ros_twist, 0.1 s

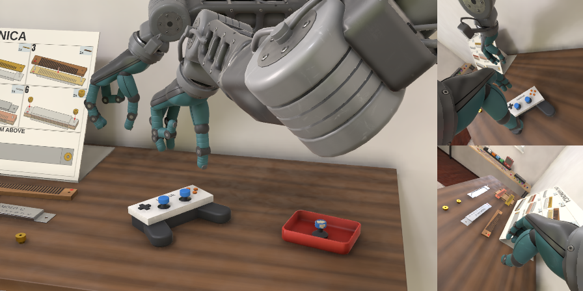R 672 -228 130, 0 0 -100, 100 0 0, 38, tips 15 20 124, 24 73 125, 6 74 125, -10 40 66. L 503 -95 137, 1 -3 -100, -80 60 -2, 80, tips 15 1 124, 24 -94 126, 6 -95 125, -10 -40 66. Camera 242 800 496, 21 -91 -35, -98 -22 0

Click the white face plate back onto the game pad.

right_twist: {linear: {x: 0.000, y: 0.000, z: 0.000}, angular: {x: 0.00, y: 0.00, z: 0.00}}
right_gripper: {position: 0.038}
right_thumb: {thumb_x: 0.000, thumb_y: 0.000, thumb_z: 0.000}
right_index: {index_x: 0.000, index_y: 0.000, index_z: 0.000}
right_middle: {middle_x: 0.000, middle_y: 0.000, middle_z: 0.000}
right_ring: {ring_x: 0.000, ring_y: 0.000, ring_z: 0.000}
left_twist: {linear: {x: -0.005, y: 0.004, z: 0.004}, angular: {x: 0.00, y: 0.00, z: 0.00}}
left_gripper: {position: 0.080}
left_thumb: {thumb_x: 0.000, thumb_y: 0.000, thumb_z: 0.000}
left_index: {index_x: 0.000, index_y: 0.000, index_z: 0.000}
left_middle: {middle_x: 0.000, middle_y: 0.000, middle_z: 0.000}
left_ring: {ring_x: 0.000, ring_y: 0.000, ring_z: 0.000}
